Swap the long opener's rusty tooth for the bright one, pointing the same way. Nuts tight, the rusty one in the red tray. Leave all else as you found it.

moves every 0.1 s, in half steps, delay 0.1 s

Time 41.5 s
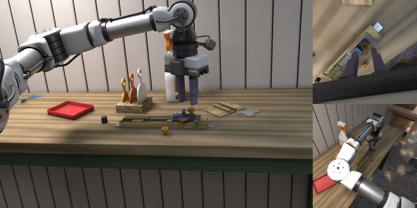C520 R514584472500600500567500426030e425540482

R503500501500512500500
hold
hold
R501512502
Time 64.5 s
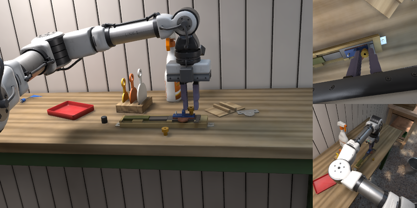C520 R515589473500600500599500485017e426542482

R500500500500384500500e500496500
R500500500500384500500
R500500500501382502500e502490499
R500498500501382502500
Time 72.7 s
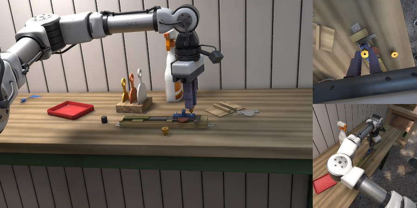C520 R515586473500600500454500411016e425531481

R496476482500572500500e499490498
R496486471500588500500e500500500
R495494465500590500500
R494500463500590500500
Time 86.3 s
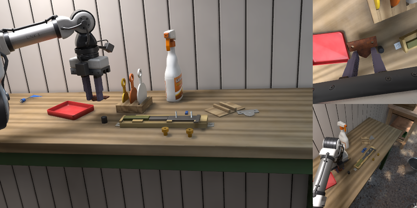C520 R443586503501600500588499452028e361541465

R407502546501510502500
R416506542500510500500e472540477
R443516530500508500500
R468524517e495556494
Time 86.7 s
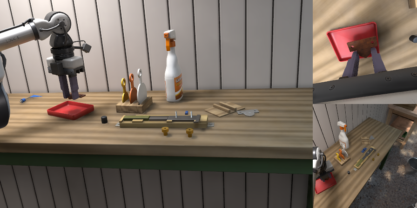C520 R423586513501600500584499445028e353545459

R487516506501502502500e502546499
Re503518501
hold
hold
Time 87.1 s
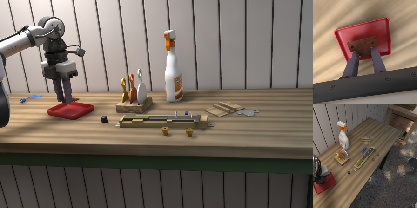C520 R419590515500600500583500443028e352553458

R503514501
R503528503
R502538504e504532500
R501538502e503540497
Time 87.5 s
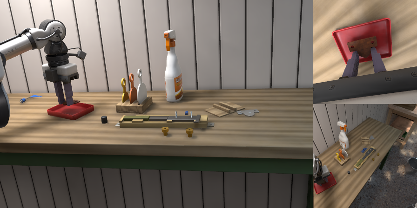C520 R419593515500600500583500444028e352555458

R500532500e503534497
R499522498e499526494
Re501516497
hold
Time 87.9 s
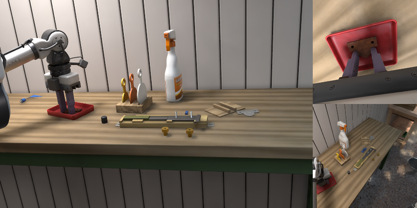C520 R419600516500600500583500444028e353562457

hold
hold
R500500500
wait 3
R500500500500500500510
hold
hold
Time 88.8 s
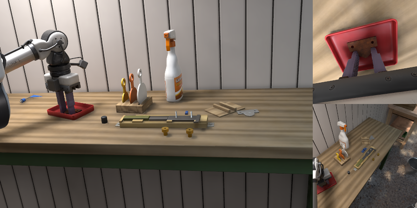C520 R419600515500600500583500444028e353563457

hold
hold
hold
R500494500e498490501
R501488502e496478502
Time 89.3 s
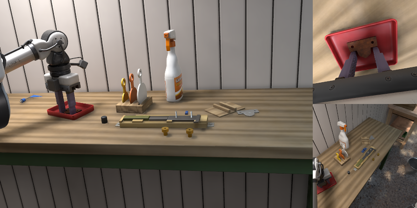C520 R419600515500600500583500444038e353563457

R501476502e496474502
R504464498e497462503
R518450487500496500500e499432507
R538440476500492500500
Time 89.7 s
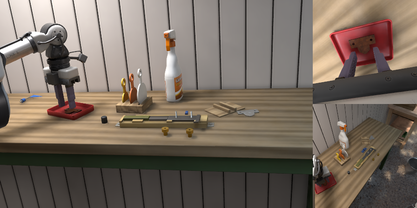C520 R420593515500600500583500444038e353557458

R562450463500488500500
R581468450500486500500
R592484446500486500500e533434525
R594492447500486500500e538432527
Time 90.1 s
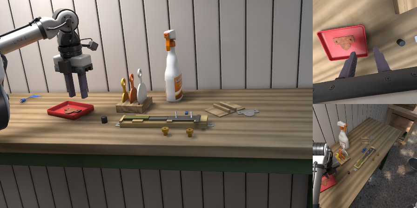C520 R435584506500600500587500452038e357548462

R595496448500486500500e551468534
R598502449499486498500e559494539
R599500451499486498500e566488538
R600500455499488498500
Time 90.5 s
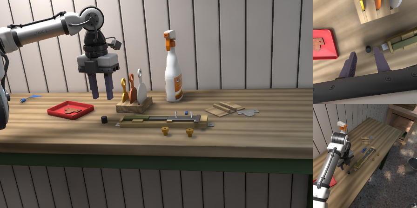C520 R455584495500600500592500461038e367538469

R601500461500488500500
R602500463500486500500
R603500467500486500500e595486530
R604500473499486498500e598484524
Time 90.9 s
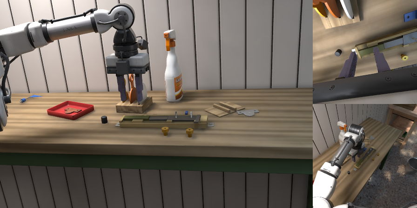C520 R478583485500600500596500471038e385536477

R606500477501486497500e596490518
R607500478502486499500e602494513
R607500485500488500500e606494507
R607500489500488500500e607496500
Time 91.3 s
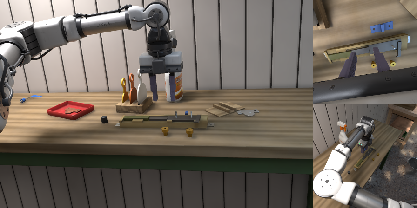C520 R501583480500600500598500481038e408534482

R607500494502486499500e602500493
R608500497501486497500e603498486
R610500501499486498500e607498478
R609500504500486500500e610502470
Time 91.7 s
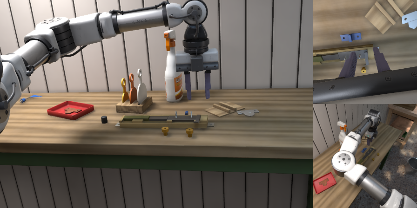C520 R524583479500600500600500491038e431533480

R608504506502488499500e606504463
R604510508502488499500e605508455
R596522509502488499500e600514450
R585534508502488499500e589522449
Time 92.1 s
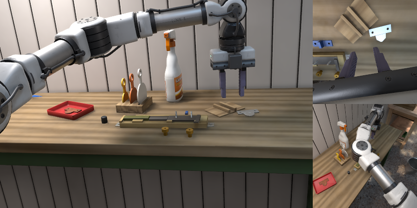C520 R548585479499600500600501501038e455534472

R553540507501490497500e556524468
R524536505501494497500e523518487
R507520506
R501508502
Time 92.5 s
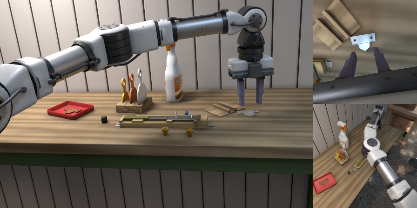C520 R558592480500600500600500507038e469538464

R500502500
hold
R500502500
R498508501500502500500
R498516501500506500500
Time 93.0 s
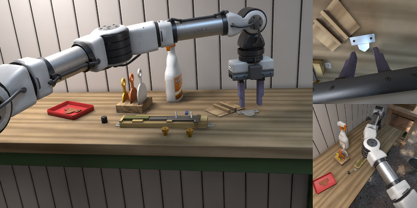C520 R558593480500600500600500507038e469539464

R499522503500508500500
R499526503500508500500
R498526501500506500500
R500524500
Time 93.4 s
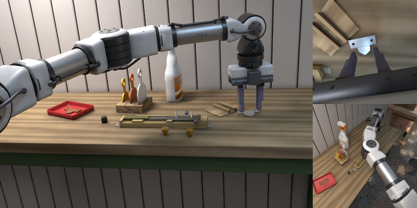C520 R558597481500600500600500502038e468541465

R500514500
R500504500
R500500500500500500482
hold
hold
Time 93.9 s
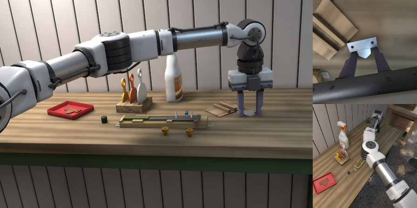C520 R558600481500600500600500501038e468543465

hold
hold
hold
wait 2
R500484500
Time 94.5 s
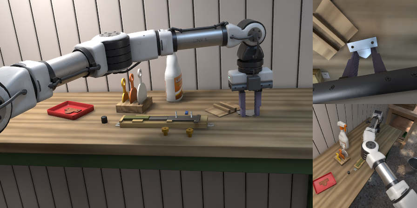C520 R558600481500600500600500501028e468543465

R497464499
R482448495500504500500
R463446490500508500500e459468525
R436454485500510500500e430470540
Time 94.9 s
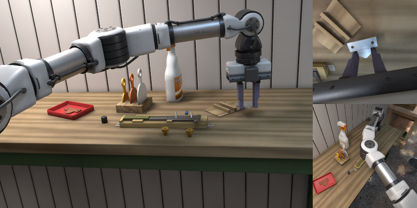C520 R555592480501600500600499499028e466540466

R416468479498512501500e413476546
R403484476498512501500e406486545
R401494475499512503500e403492537
R401498475499512503500e408498530
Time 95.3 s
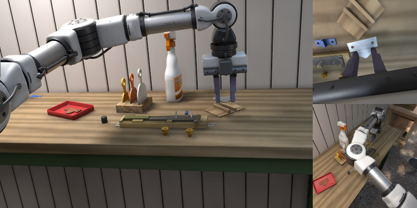C520 R537587475501600500600499490028e448535475

R403500474498512501500e408498524
R408500476498512501500e412498518
R418500478498510501500e420500512
R440506483499508503500
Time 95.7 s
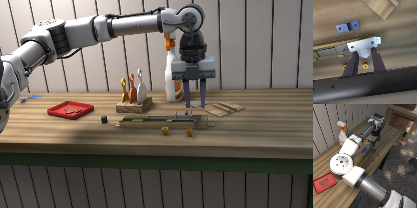C520 R516586470501600500598499481028e428534481

R463514490
R485510496500502500500
R495504498
hold
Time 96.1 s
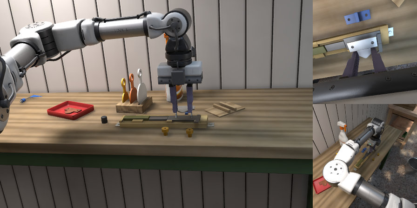C520 R509588468500600500598500479028e420535482

hold
R500504500
R500510500500502500500
R500512500
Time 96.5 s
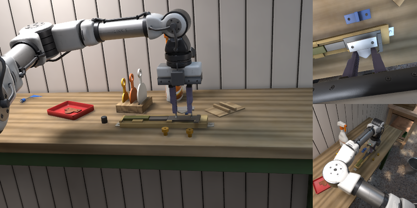C520 R509589468500600500598500479028e419535482

R500512500
R500512500
R501516502
R500518500
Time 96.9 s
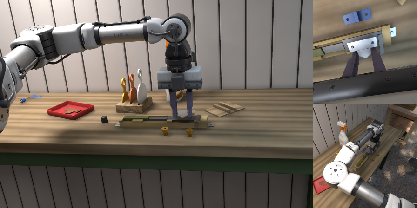C520 R509592468500600500598500478028e419537482

R500516500
R500510500
hold
hold
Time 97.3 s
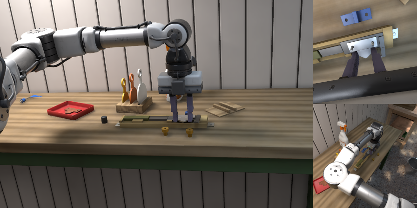C520 R509595468500600500598500478028e419539482

R500500500500500500510
hold
hold
hold
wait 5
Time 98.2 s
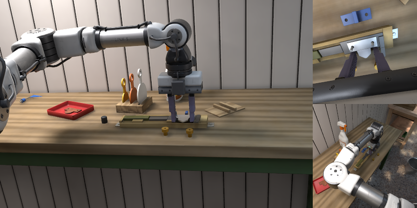C520 R509595468500600500598500478038e419539482

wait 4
R500482500e499482498
R500466504500500500481
R503462521
R508470542
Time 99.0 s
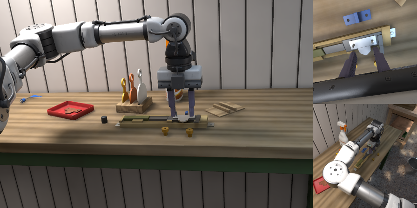C520 R509590469500600500598500478038e419536482

R517484567
R518502580
R514518564500498500500e515504500
R507524536e509506500
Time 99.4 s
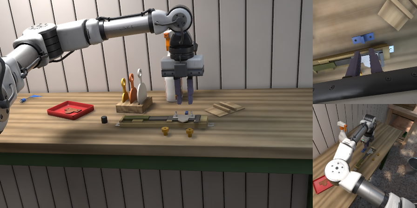C520 R512588483500600499598500478019e422536482

R505514515
R500506504
hold
hold
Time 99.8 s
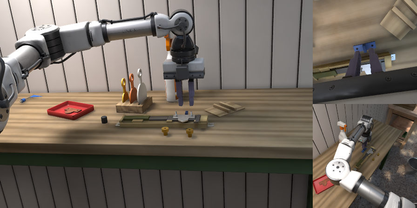C520 R513591487500600500598500479019e423537482

R501508497
R501514497
R499522498
R500526500
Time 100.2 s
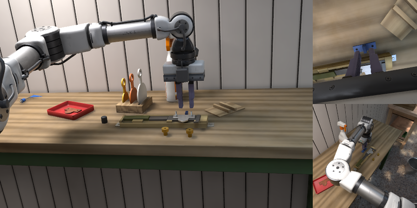C520 R513593486500600500598500479019e423538482

R500528500
R500524500
R500514500
R500506500
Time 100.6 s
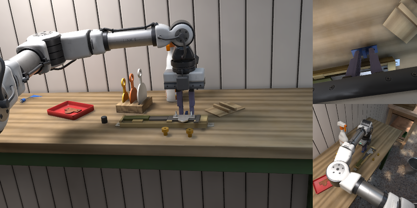C520 R513598486500600500598500479019e422541482

hold
R500500500500500500480
hold
hold
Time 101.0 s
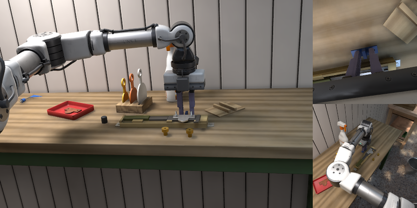C520 R513599486500600500598500479019e422542482

hold
hold
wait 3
R500492500
R500484500
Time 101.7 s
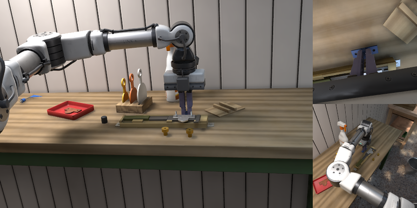C520 R513598486500600500598500479006e422542482

R500474500e504478498
R499464498e499478498
R497452488e501472497
R495448474
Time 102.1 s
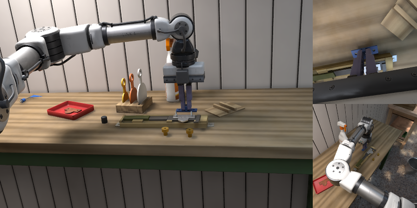C520 R513592486500600500598500479006e423538482

R491460456
R488478444
R490498454
R494508472
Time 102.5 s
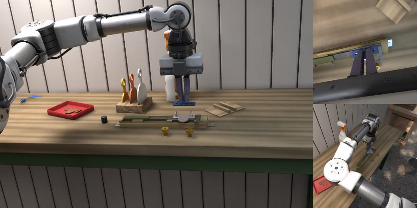C520 R511585476500600500598500479006e421534482

R497508488
hold
hold
R500506500
R499512498
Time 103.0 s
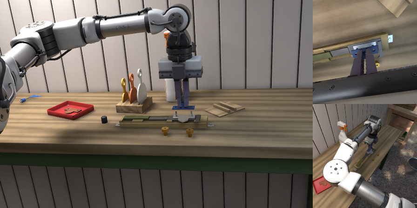C520 R510586474500600500598500479006e420535482

R499512498
R500512500
R500512500
R500514500
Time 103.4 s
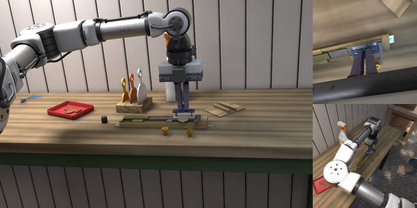C520 R510589474500600500598500479006e420536482

R500514500e500498500
R500512500e500498500
R500506500
hold
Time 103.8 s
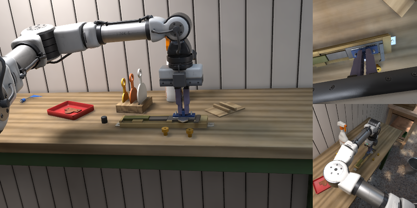C520 R510592473500600500598500479006e420537482

hold
R500502500501500502510
R500502500500500500509
R500502500500500500500
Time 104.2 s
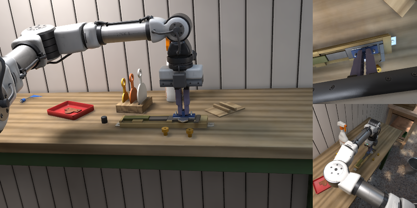C520 R510592473500600500598500479006e420537482

hold
hold
hold
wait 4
R500490500
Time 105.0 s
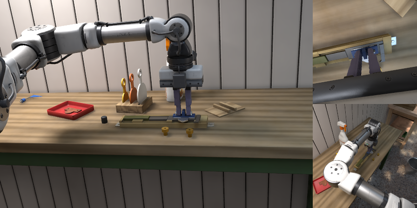C520 R510592473500600500598500479015e420537482

R500480500500494500514
R497474497500464500500
R493474494500432500500e490480498
R488480488500418500500e488474497
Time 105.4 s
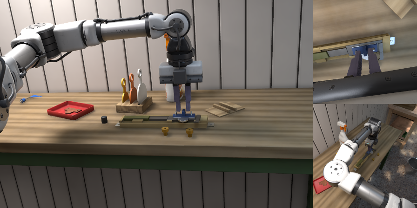C520 R510589473500600500599500490019e420536482

R484486483500416500500e483474497
R480492480500414500500e483480497
R479496479500414500500e481484497
R480498480500414500500e483482497
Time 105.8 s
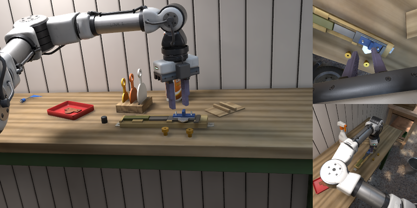C520 R507585470500600500586500551029e417530481

R480500480500414500500e485480496
R479502479500414500500e482480495
R479502479500416500500e482480495
R480506480498416501500e480482496
